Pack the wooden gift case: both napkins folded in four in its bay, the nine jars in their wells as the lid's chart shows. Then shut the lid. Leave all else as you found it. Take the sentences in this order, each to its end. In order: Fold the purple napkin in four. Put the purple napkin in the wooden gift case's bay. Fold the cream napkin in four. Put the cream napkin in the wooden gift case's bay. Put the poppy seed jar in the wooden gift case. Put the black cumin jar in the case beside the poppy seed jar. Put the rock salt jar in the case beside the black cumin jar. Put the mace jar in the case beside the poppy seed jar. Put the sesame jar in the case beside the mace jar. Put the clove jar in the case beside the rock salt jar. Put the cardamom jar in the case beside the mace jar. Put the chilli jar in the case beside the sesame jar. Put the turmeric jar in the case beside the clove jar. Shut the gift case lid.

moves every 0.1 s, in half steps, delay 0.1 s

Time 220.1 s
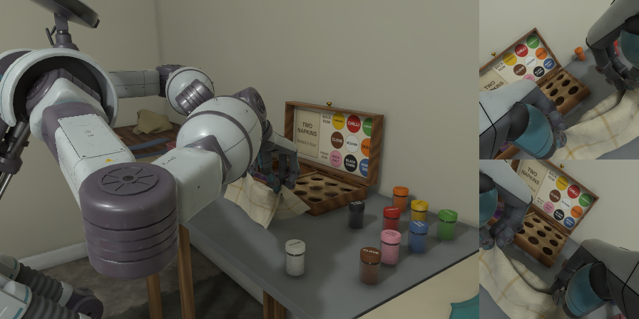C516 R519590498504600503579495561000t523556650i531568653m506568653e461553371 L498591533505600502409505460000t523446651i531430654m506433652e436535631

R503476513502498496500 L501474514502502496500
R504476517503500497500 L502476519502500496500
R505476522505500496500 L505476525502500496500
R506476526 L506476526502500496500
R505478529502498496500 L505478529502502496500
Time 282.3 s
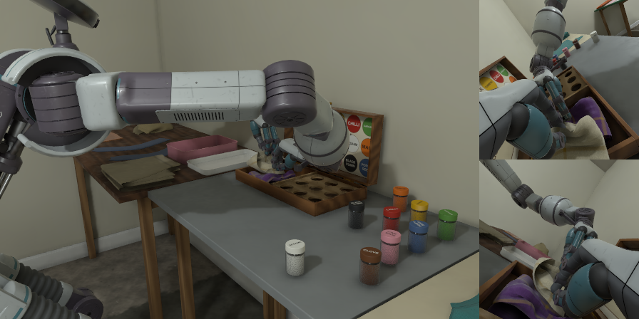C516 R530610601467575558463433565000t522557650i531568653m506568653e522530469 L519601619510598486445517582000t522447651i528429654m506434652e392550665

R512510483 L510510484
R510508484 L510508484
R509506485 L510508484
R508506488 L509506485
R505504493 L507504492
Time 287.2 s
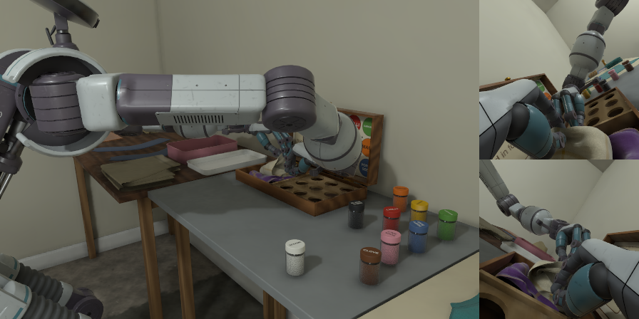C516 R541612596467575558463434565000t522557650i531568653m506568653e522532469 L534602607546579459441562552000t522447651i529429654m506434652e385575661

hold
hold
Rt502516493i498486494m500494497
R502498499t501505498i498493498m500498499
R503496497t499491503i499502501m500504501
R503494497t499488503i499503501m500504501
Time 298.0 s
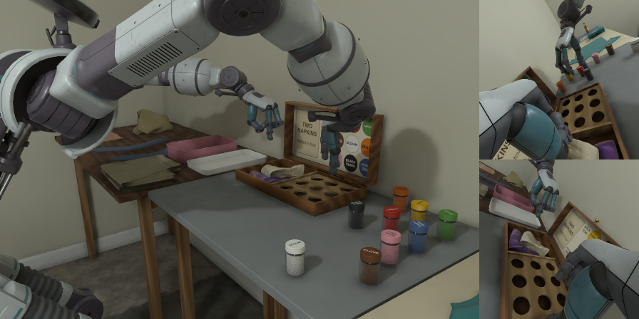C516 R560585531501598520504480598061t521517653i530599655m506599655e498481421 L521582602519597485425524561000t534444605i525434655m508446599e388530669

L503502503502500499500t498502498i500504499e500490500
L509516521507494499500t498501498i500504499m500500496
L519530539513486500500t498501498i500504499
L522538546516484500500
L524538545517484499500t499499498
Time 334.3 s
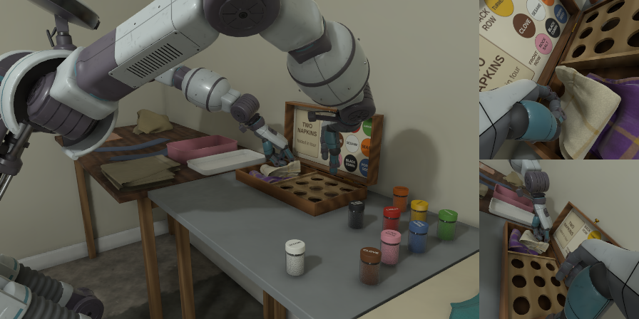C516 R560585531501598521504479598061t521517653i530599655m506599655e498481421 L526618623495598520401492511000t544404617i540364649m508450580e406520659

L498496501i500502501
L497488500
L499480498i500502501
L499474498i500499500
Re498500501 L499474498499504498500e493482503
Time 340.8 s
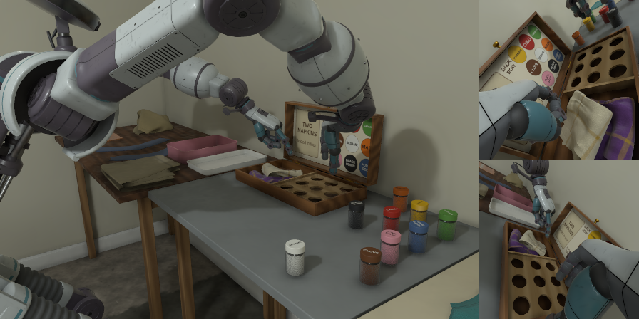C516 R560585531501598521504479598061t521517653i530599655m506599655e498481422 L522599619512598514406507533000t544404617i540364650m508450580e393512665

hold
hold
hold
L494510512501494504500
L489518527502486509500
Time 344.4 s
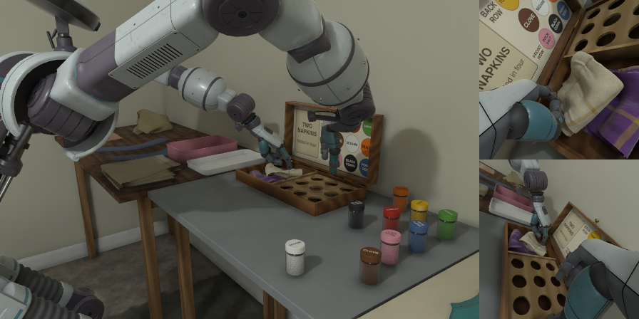C516 R560585531501598520504480598061t521517653i530599655m506599655e498481422 L523618627495598518401493511000t544404617i540364650m508450580e402519662

L503504495
L503504495
L503504495
Le508490494
L503504497
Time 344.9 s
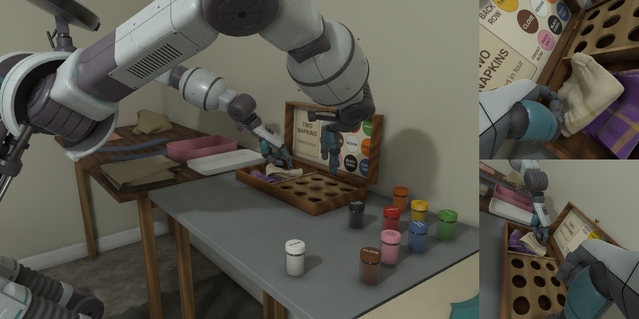C516 R560585531501598520504479598061t521517653i530599655m506599655e498481422 L524618626495598518401493511000t544404617i541364649m508450580e403519661

Li500500501
hold
L499502498
L500496500
L498490501i500501500
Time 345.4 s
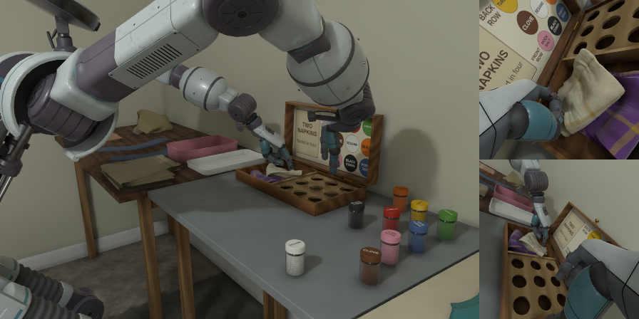C516 R560585531501598520504479598061t521517653i530599655m506599655e498481422 L524618626495598518401493511000t544404617i540363650m508450580e404518660

L498480501i500501499
L497474500i500500499
L496472501499504498500
L493474501499508496500
L493476501499510493500
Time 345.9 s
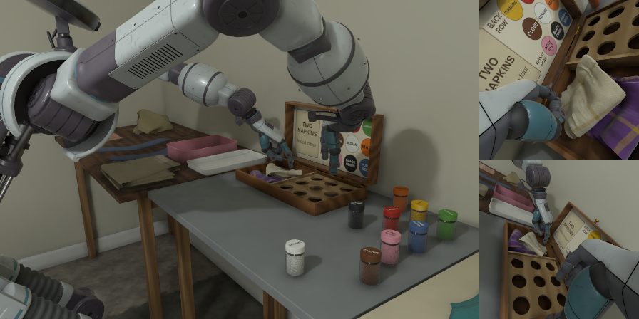C516 R560585531501598521504479598061t521517653i530599655m506599655e498481422 L523612626496598518401493514000t544404617i540364649m508450580e401516662

L493476498499510493500
L492476499498510494500
L490476498498510494500e478490510
L489476496498510494500e473486511
L487476497498510491500
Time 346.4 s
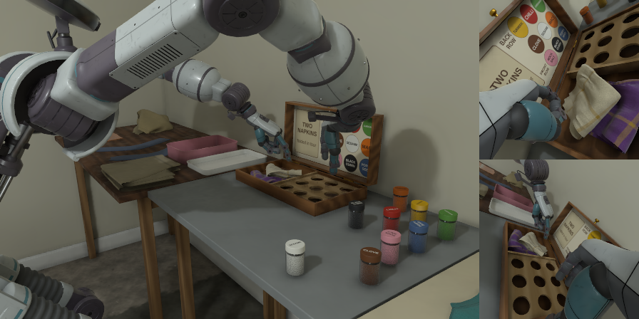C516 R560585531501598521504479598061t521517653i530599655m506599655e498481422 L521606626503598517402499522000t544404617i540364649m508450580e396514664

L486478496497510493500
L486478496498510494500
L485474494498510494500
L485476494498510494500
L490484498499506496500
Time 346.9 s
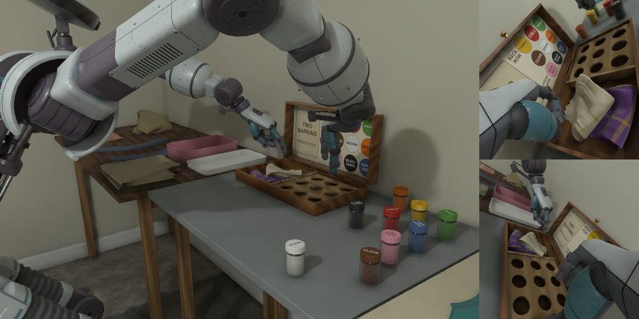C516 R560585531501598521504479598061t521517653i530599655m506599655e498481422 L518599624512598515405507532000t544404617i540364649m508450580e387513668

hold
hold
hold
hold
Rt501500500 L500500500
Rt519506501i500513500m500506501
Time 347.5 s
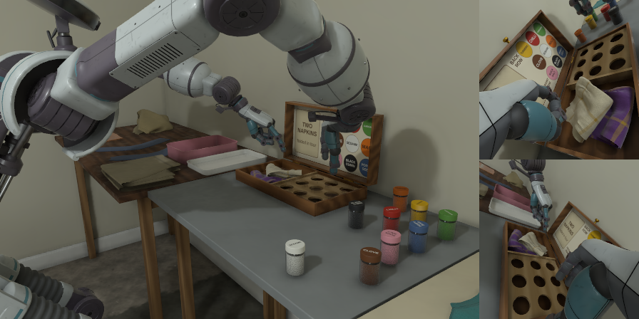C516 R560585531501598520504479598061t521517653i530599655m506599655e498481422 L517599624512598514406507533000t544404617i540364649m508450580e386512668

Rt552534492i502539493m500524502
Rt565562473i505556482m500553496
Rt544581452i506558468m501573478
Rt499580444i505534476m501555476
Rt480551464i503517485m501526483
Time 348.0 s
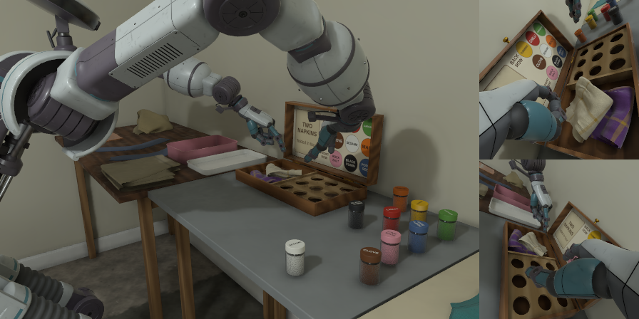C516 R560585531501598521504479598056t595591617i536666631m506669644e498481422 L517599624512598514406507532000t544404617i540364649m508450580e386512668

Rt487519487i501506494m500511489
Rt494501502i501498503m500496503
Rt495490513i502485514m500440525
Rt486482519i503472522m501381501
Rt475476518i503475517m501385448
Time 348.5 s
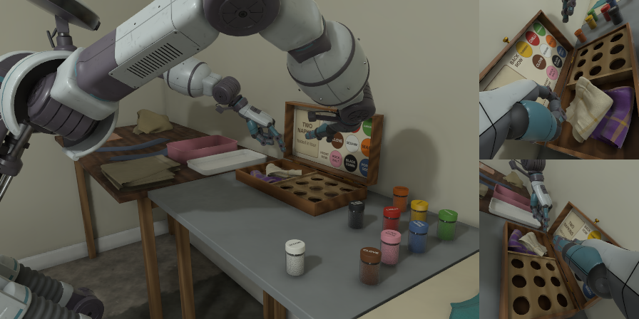C516 R560585531501598520504480598014t573619602i539665632m507643654e498481422 L517599624512598514406507532000t544404617i540364649m508450580e386512668

Rt474484511i501477513m500434429
Rt482492504m500484456
Rt493497500i499492504
Rt500496502m500500492
R498500501500502500500t501496501m500501494
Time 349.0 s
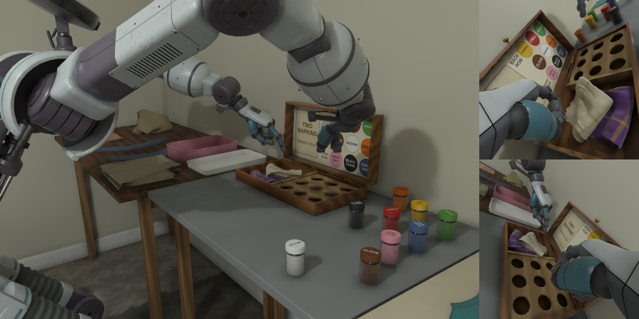C516 R560585531501598520504479598000t544599616i540637650m507549586e498481422 L517599624512598514406507532000t544404617i540364649m508450580e386512668

R495498504502508499500
R493496508504516499500t499499499
R490494510506522498500 L500500500
R489492512506522498500
R487494513506522498500
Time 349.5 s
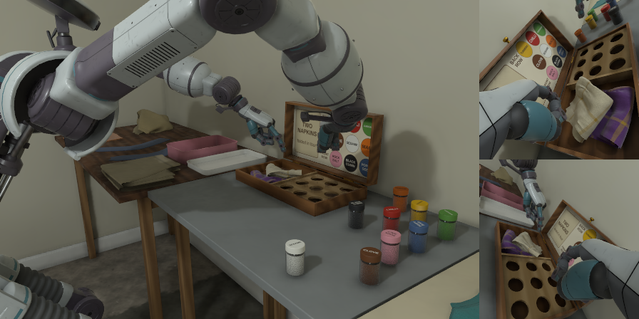C516 R558584533504597523516476596000t544596617i540636650m507550580e495479419 L517599624512598514406507532000t544404617i540364649m508450580e387513668

R489496514506522498500 L500500500501500502500
R487498516506520498500 L501502502
R485496517507520497500
R485496517507522497500 L502502499500498500500
R484498518506522498500 L502500499
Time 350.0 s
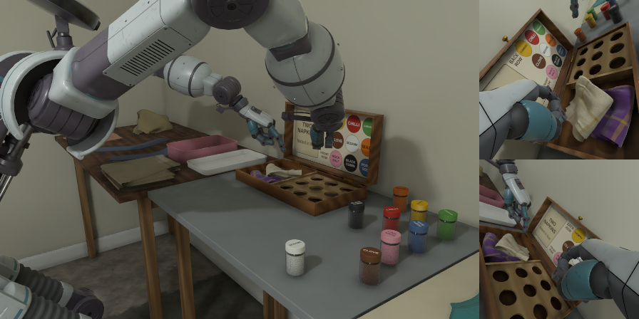C516 R555583537511596527533471590000t544596617i540636650m507550580e493479416 L518599624512598515406506532000t544404617i540364649m508450580e387512668

R484498518506520498500
R484500521506520498500
R485500523500522500500 L501502502500500503500
R485500525497524503500
R484498531494524505500e501444568 L501502502
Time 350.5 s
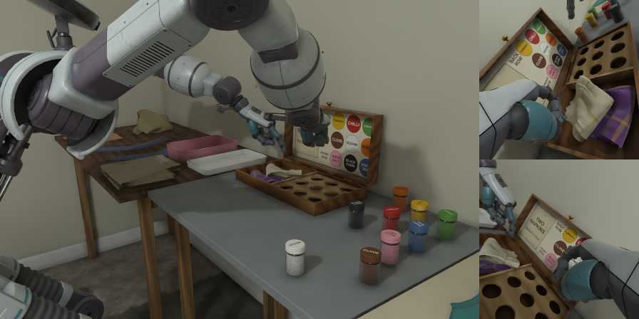C516 R552582541517595528548467581000t544596617i540636650m507550580e493477418 L518599624511598515405506532000t544404617i540364649m508450580e387512668

R482500532494524505500e500440580 L501504502500498500500e503496497
R484498534493524503500e500440585 L503502503
R484500531493520503500e499450581 L504502502501498502500
R490502529491506502500e500466564 L505508503
R494504528490490500500e502482544 L507512505500496503500
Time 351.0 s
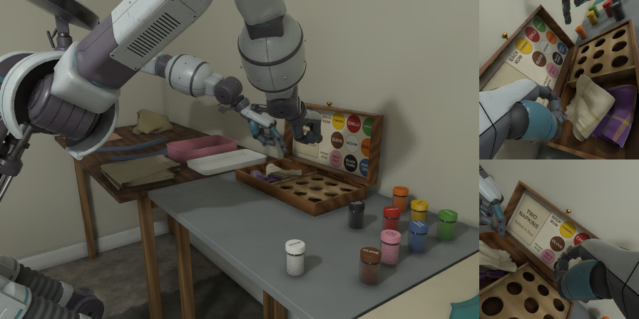C516 R547582549518597519566474571000t544596617i540636650m507550580e493463437 L518600625510598515405505531000t544404617i540364649m508450580e389511667

R497504528489482499500e506490536 L508514509500496503500
R498506530489482499500e507492538 L509516508503498503500
R501508530490482500500e507494541 L509516508503498503500
R504512530490482500500e507494546 L508518509
R505514532490482500500e504490556 L509520511500496503500
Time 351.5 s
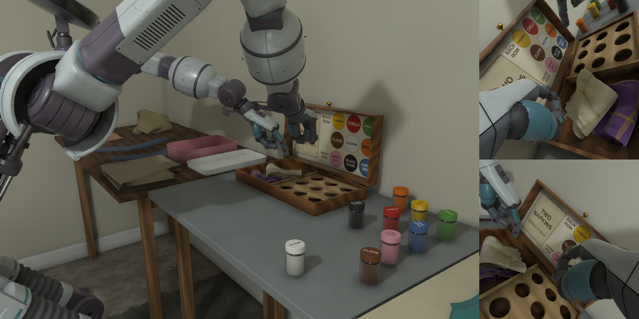C516 R546584557516598512556481581000t544596617i540636650m507550580e495460449 L520603626507598517404502528000t544404617i540364649m508450580e392513666

R506514533490482500500e505490563 L509520511
R507514531490482500500e506496555 L508520509501498502500
R506514526490484500500e511508535 L506516508501498502500
R506514523492486499500e516518520 L505516503501498502500
R508512522493488501500e519522513 L507512502501498502500
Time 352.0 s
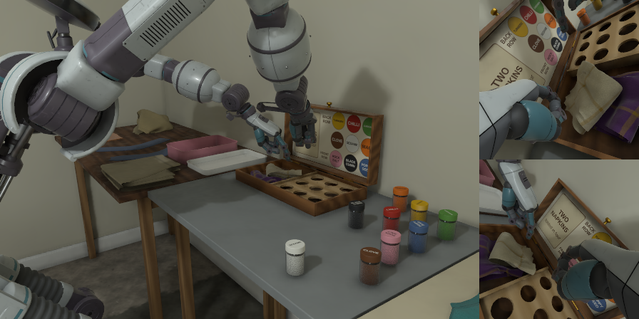C516 R548588564514599504543490590000t544596617i540636650m507550580e496459462 L522608629504598517403500526000t544404617i540364649m508450580e394515665

R506516521493488501500e520524512 L506512501501498502500
R505516525492486499500e520528512 L504514502
R507518528492484499500e525534508 L504516502
R504520527492484499500e532550495 L504518502
R504520530492484499500e540568480 L506516501
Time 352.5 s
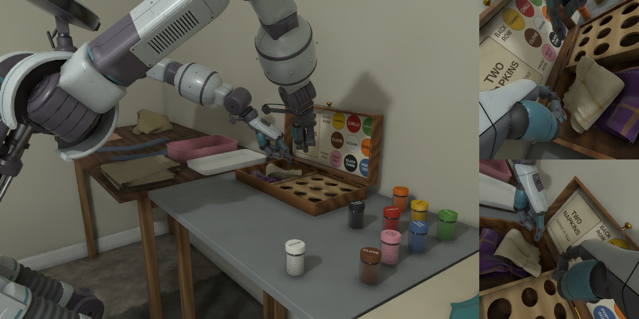C516 R549592570514599499531497595000t544596617i540636650m507550580e502465466 L523612630503598517403498525000t544404617i540364649m508450580e397517664

R503524529490484500500e543578480 L504522499
R504526530493486501500e536568494 L506520501
R501530530497490500500e528556506 L503518500
R500534531499494498500e524552511 L501516502
R497536531499494498500e524554517 L500514500
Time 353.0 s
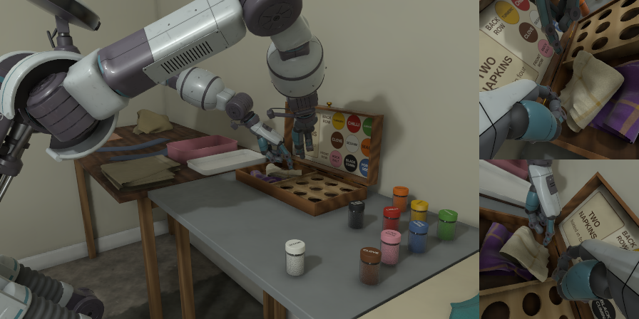C516 R550599579515599493519504598000t544596617i540636650m507550580e512485465 L524617630503598518403499525000t544404617i540364649m508450580e399520663

R498540530497494500500e522554518 L499514498
R499540527497494500500e520552515 L499514498
R499524518499496498500e511530507
hold
hold
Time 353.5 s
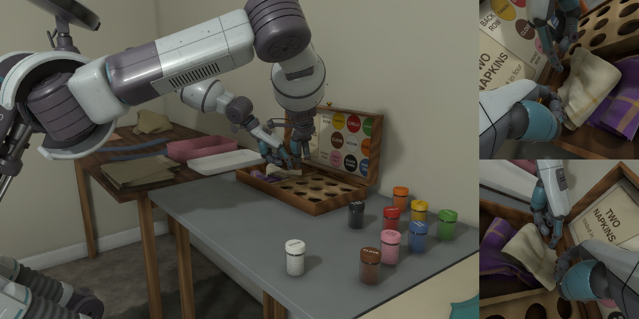C516 R550608585516598491515506599000t544596617i540636650m507550580e516495469 L525620630504598517403499525000t544404617i540364649m508450580e399521664

hold
hold
Li500501501
R503502500
R504502499
hold
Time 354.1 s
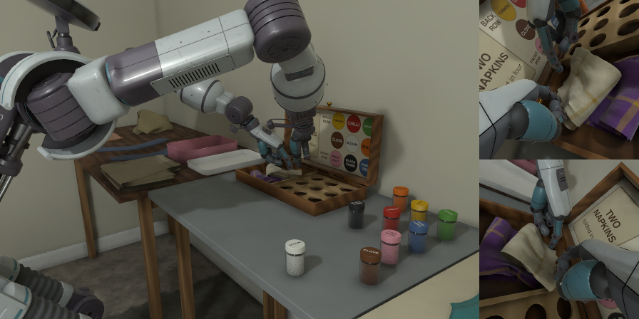C516 R550607585517598492514506599000t544596617i540636650m507550580e516495468 L524620630504598517403499525000t544404617i540363650m508450580e399522664

R502502499
R500502500
Li500501500
R500508503e504514499
R501522507e510534497
R502532509e512540498
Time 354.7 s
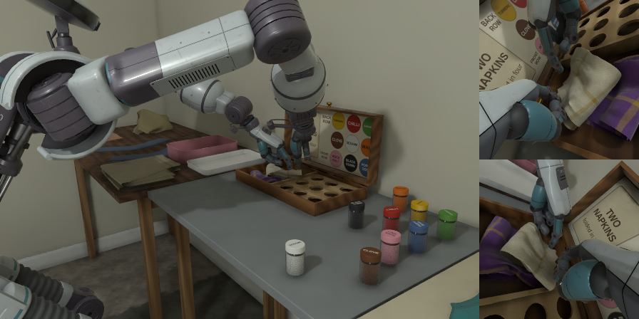C516 R550609585516598492514506599000t544596617i540636650m507550580e517498468 L524620630504598517403499525000t544404617i540363649m508450580e399522664

R503530507e510536500 Li500502501
R502526506e508532501
R501524504e507532497
R500520503e506528495
R500518500e505524493
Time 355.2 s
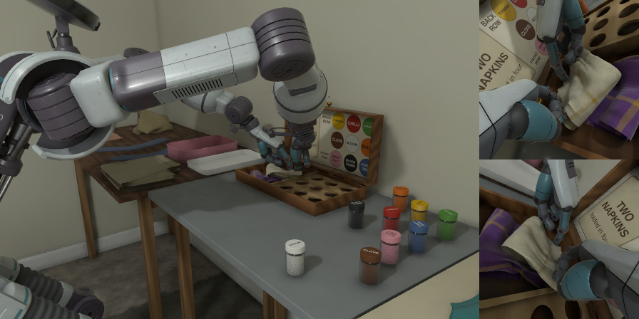C516 R551615587516598492514506599000t544596617i540636650m507550580e519505468 L524620630504598517403499525000t544404617i540364650m508450580e399522664

R501514502e505526493
R500516500e505528493
R502516499e503520495
Rt500499501
R502514499
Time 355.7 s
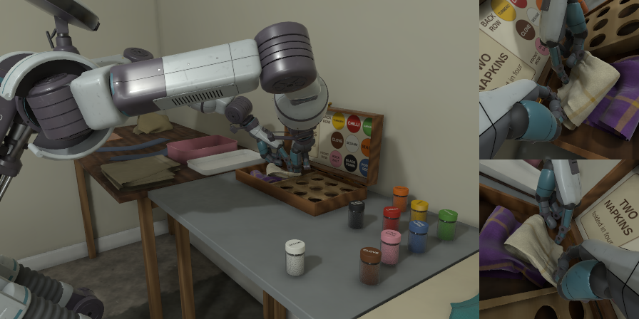C516 R551617587516598494514504599000t544596617i540636650m507550580e520512465 L524620629504598517403499525000t544404617i540364650m508450580e399521663

hold
Ri501499500 L501504502
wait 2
R498512501
R495512504i502499501 Li501502500
R495512507i502499501
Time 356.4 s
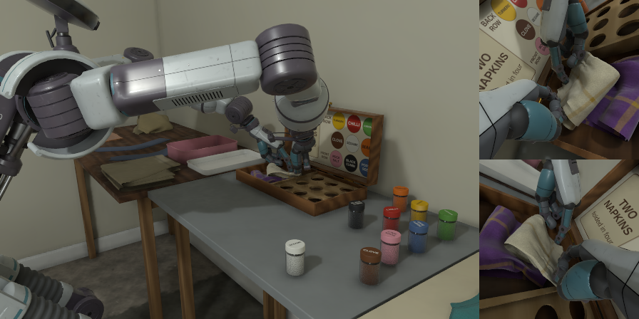C516 R551618588516598494515503599000t544595617i539637649m507550580e520512465 L524620629504598517403499525000t544404617i540364650m508450580e399522664

R493512508
R492512506
R492512506i502498500
R494512505
R494512505
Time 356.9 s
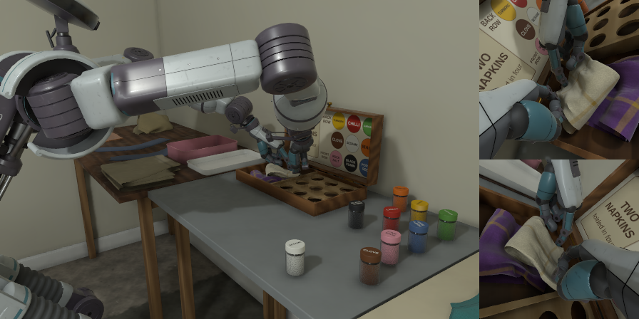C516 R549618589516598494515503599000t544595617i539637649m507550580e520512467 L524620630504598517403499525000t544404617i540364649m508450580e399522664

R494512505i503498501
R492512506 Li500501501
R492512506
R492512506
R492512506
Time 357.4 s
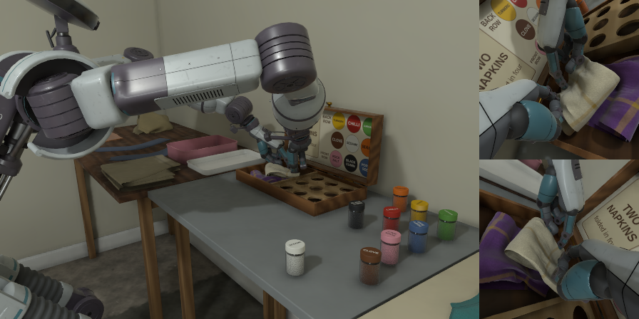C516 R548618591517598495515503599000t544595617i540636649m507550580e520511468 L524620629504598517403499525000t544404617i540364650m508450580e399522664

R492512506
R492512506
R492512506
R493512508
R495512507
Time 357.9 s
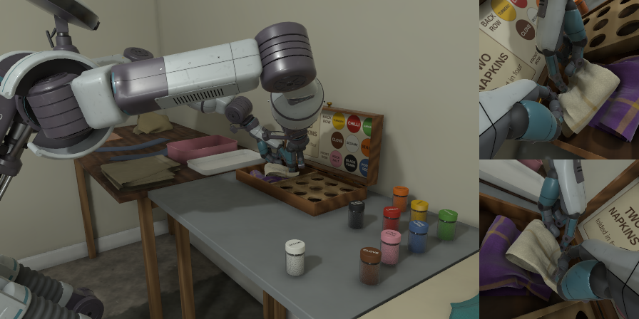C516 R546617593516598494515503599000t544595617i540636650m507550580e520511470 L524620629504598517403499525000t544404617i540364650m508450580e399522664

R495512504i503500500
hold
Li501500500
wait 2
Ri503501500 L500500503
L499494506
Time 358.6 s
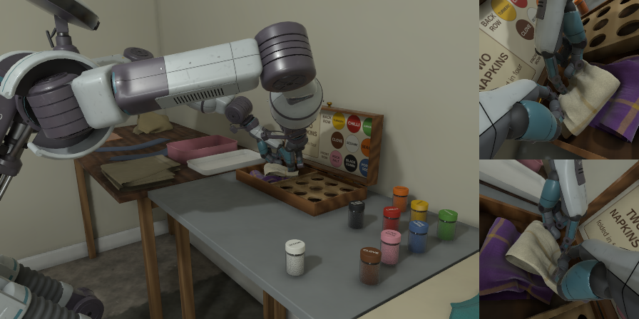C516 R546617594517598494515503599000t544595617i540636650m507550580e520511471 L524619630504598517403499525000t544404617i540364650m508450580e398521664

L498486507
Ri502500500 L498482507i500499500
L495476509
Ri501499500 L492472512
R499504498i501498501 L491466515
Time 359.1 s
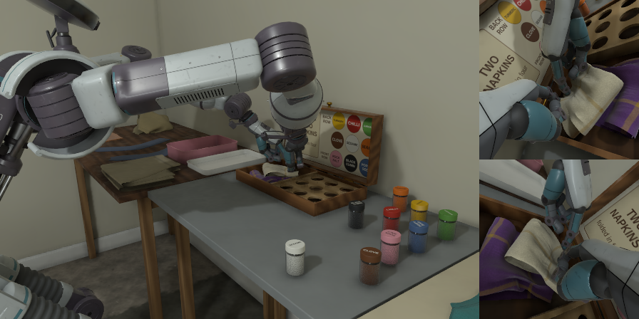C516 R546618594516598494515503599000t544595617i541637649m507550580e520511471 L523614632503598518403499525000t544404617i541363650m508450580e396519665

R500498497i500498501 L490468513
R500488497 L492470506e487480506
R500478497 L493476501499502498500e487484506
R502472496e498490501 L493476498e485486504
R504470492500502500500i499500500 L490478498499504496500e482490507
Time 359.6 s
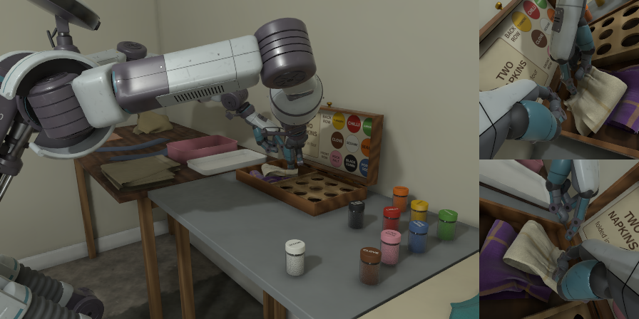C516 R546614593516598492514505599000t544595617i541636650m507550580e520509470 L521607633504598517403500526000t544404617i541363650m508450580e392515666

R503474487501504502500 L489480496
R504468486 L491478495497504497500
R503470482501504502500 L489482493499504498500
R505470478 L488484494500504497500
R505468475501504502500 L488484492499504496500
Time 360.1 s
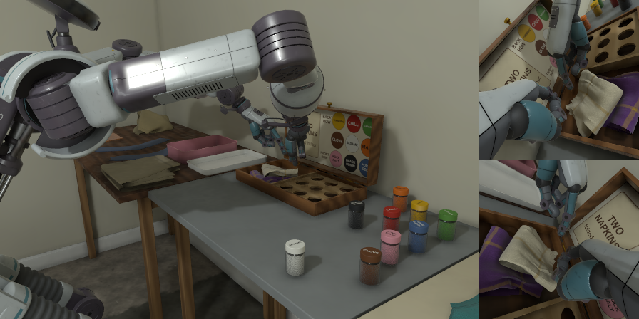C516 R547606589516599493517504598000t544595617i540636650m507550580e519505464 L518601632508598516404503529000t544404617i541364650m508450580e387513668

R506466472 L485484491
R506466469503504500500 L485486491497502497500
R506464467 L484488490497504497500
R508464462500504500500 L483492488
R508464465 L483492488500504497500e487490503
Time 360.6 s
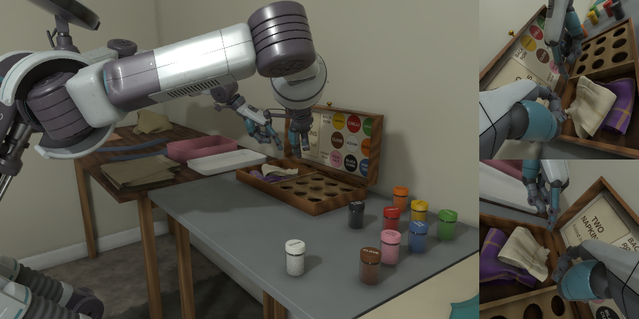C516 R548597581515599494520502598000t544595617i540636650m507550580e517502455 L514598629511598515405506532000t544404617i541364650m508450580e383512670

R505478478501502502500 L489496493e493490501
R501492492 Le494500502
R500500500
hold
hold
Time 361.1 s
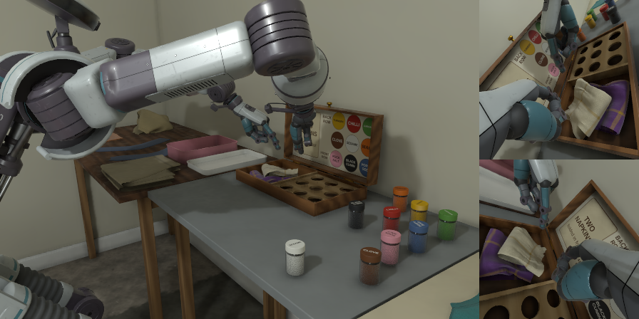C516 R549593578515599495521502598000t544595617i540636650m507550580e516501449 L513597628513598515406507533000t544404617i541364650m508450580e381511670

hold
hold
R499500498
hold
R500500500
hold
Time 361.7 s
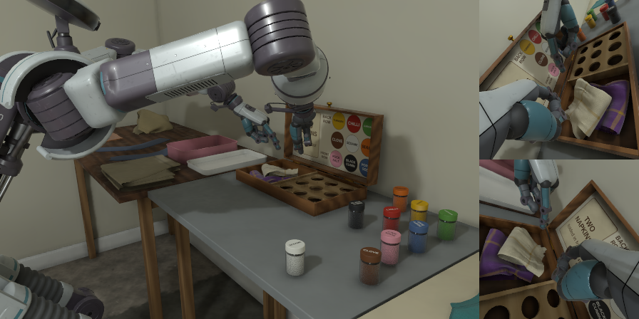C516 R549593577515599495521502598000t544595617i540636650m507550580e515501449 L513597628513598515406507533000t544404617i541364650m508450580e381511670

hold
Rt500498503i499500500
Rt498482518i497499501m500498514
Rt492447536i493497503m500513549
Rt485416533i492494503m499552568
Rt484421516i493495502m499578553
Rt485444499m499564522
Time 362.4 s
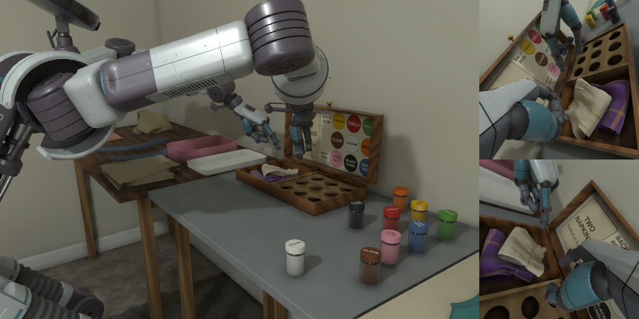C516 R549593577515599495521502598056t534529657i532631653m507580645e515501449 L513597628513598515406507533000t544404617i541364650m508450580e381511670

Rt491470495
Rm500511499
hold
hold
hold
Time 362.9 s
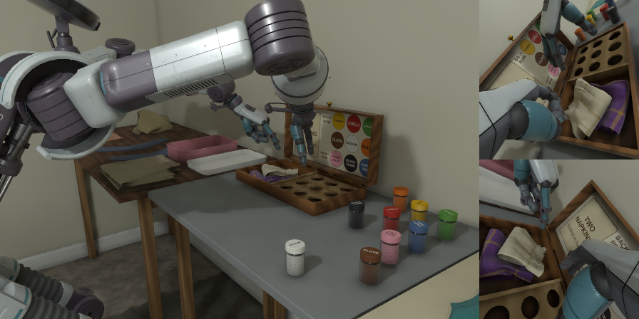C516 R549593577515599495521502598119t522486652i530630653m506630654e515501449 L513597628513598515406507533000t544404617i541364650m508450580e381511670

R505490481500502500500t499502500i500497501m500498500 L483488504497494500500
R511482460501504502500t499504501i500492502 L462478507496490498500
R514476447503504503500i500496501 L451470509496488498500
R514476447501506504500t500504501i500497500m500496500 L452470508494488499500e450486512
R518480446501506504500t500504501i500499500m500499500e486512444 L455474511496488501500
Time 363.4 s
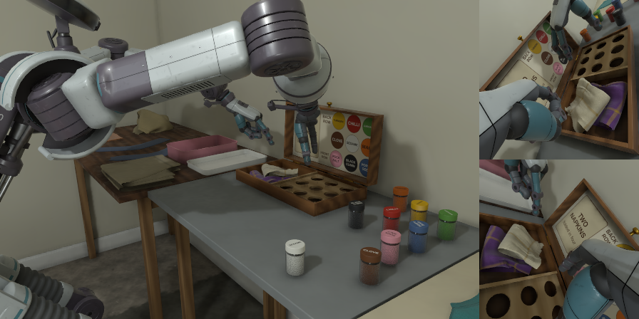C516 R551590569513599496523501597116t521490653i530624655m506628654e514501442 L505593629513598513404509526000t544404617i541364650m508450580e374511673

R520486445501504504500t500509502i500495501m500497500 L455478511496488501500
R522490441503504503500t500503500i500497500m500497500 L456480512496488501500
R522490441503506503500t500503499i500496500m500495500 L454478514497488500500
R525496439501506502500t500501499m500494500 L452480513497488500500
R526500437500508503500t500503500i500497500m500494501 L454480514494488499500e448492506
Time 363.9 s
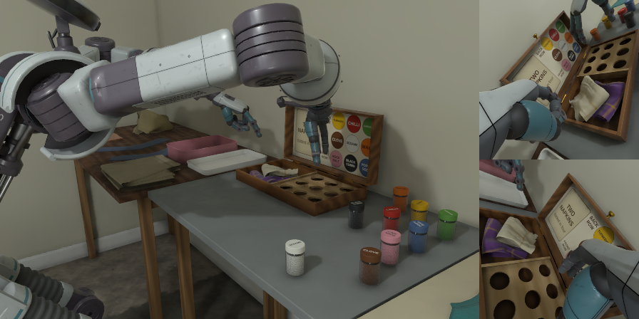C516 R557586553510599497529500596102t521497653i530619655m506621654e509505425 L492586633512599511402511514000t544404617i541364650m508450580e357509676

R527500435500508503500t500501500i500499500m500499500 L456482515496486501500
R528500433503508503500t500507501i500496501m500499500 L455484518496484501500
R531500431503508503500t500501500i500499500 L454484517497484503500
R531500431501510502500t500503500i500497500m500495500 L454484517497484503500
R532500428501510502500t500502499 L455486518498484501500
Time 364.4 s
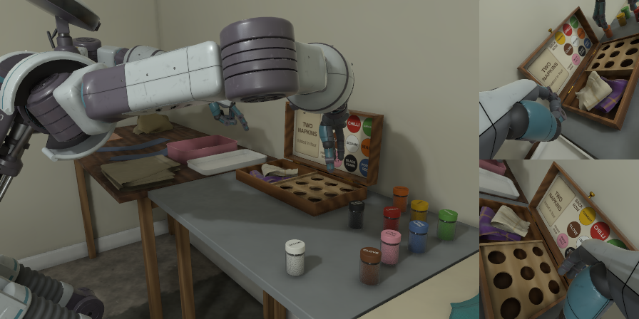C516 R565586535507600498536499593094t521501654i530615655m506617654e503510412 L480582637511599508401511500000t544404617i541364650m508450580e344509677

R535500425500508503500i500497500m499495500e476528455 L454488519497484500500
R536500424500508503500t500504500i500497500m499495500e476528458 L454486519496484501500
R538502423501508502500t500505500i500497500m500495500e474528459 L455486521497484503500e455498498
R538502420501510502500t500505500i500497500m500495500 L455486521497482503500e456498497
R540502419501510502500t500505500i500497500m500495500 L455486521497482503500e452502498
